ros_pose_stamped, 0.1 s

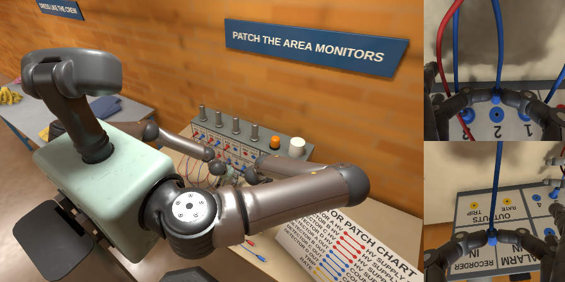R 557 -182 203, 58 5 -82, 0 100 6, 8, tips 0 -17 129, 23 77 146, 0 10 131, -23 76 146. L 612 45 49, 57 6 -82, 2 100 9, 8, tips 0 16 130, 23 -76 146, 0 -10 132, -23 -77 146. Base. Camera -66 -435 1071, 55 48 -68, 59 -80 -9
right_pose: {position: {x: 0.5570, y: -0.1821, z: 0.2029}, orientation: {x: 0.009, y: 0.953, z: 0.028, w: 0.302}}
right_gripper: {position: 0.0085}
right_thumb: {thumb_x: 0.0000, thumb_y: -0.0166, thumb_z: 0.1290}
right_index: {index_x: 0.0230, index_y: 0.0766, index_z: 0.1456}
right_middle: {middle_x: 0.0000, middle_y: 0.0095, middle_z: 0.1312}
right_ring: {ring_x: -0.0230, ring_y: 0.0762, ring_z: 0.1457}
left_pose: {position: {x: 0.6120, y: 0.0455, z: 0.0492}, orientation: {x: 0.024, y: 0.953, z: 0.039, w: 0.298}}
left_gripper: {position: 0.0080}
left_thumb: {thumb_x: 0.0000, thumb_y: 0.0162, thumb_z: 0.1299}
left_index: {index_x: 0.0230, index_y: -0.0756, index_z: 0.1458}
left_middle: {middle_x: 0.0000, middle_y: -0.0095, middle_z: 0.1321}
left_ring: {ring_x: -0.0230, ring_y: -0.0768, ring_z: 0.1457}
base: {forward: 0.0000, left: 0.0000, turn_left: 0.000}

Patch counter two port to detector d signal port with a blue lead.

right_pose: {position: {x: 0.5572, y: -0.1819, z: 0.2028}, orientation: {x: 0.009, y: 0.953, z: 0.028, w: 0.302}}
right_gripper: {position: 0.0000}
right_thumb: {thumb_x: 0.0000, thumb_y: -0.0076, thumb_z: 0.1231}
right_index: {index_x: 0.0230, index_y: 0.0759, index_z: 0.1456}
right_middle: {middle_x: 0.0000, middle_y: -0.0036, middle_z: 0.1232}
right_ring: {ring_x: -0.0230, ring_y: 0.0772, ring_z: 0.1450}
left_pose: {position: {x: 0.6142, y: 0.0458, z: 0.0505}, orientation: {x: 0.026, y: 0.954, z: 0.037, w: 0.296}}
left_gripper: {position: 0.0000}
left_thumb: {thumb_x: 0.0000, thumb_y: 0.0062, thumb_z: 0.1238}
left_index: {index_x: 0.0230, index_y: -0.0767, index_z: 0.1452}
left_middle: {middle_x: 0.0000, middle_y: 0.0066, middle_z: 0.1219}
left_ring: {ring_x: -0.0230, ring_y: -0.0769, ring_z: 0.1457}
base: {forward: 0.0000, left: 0.0001, turn_left: 0.000}
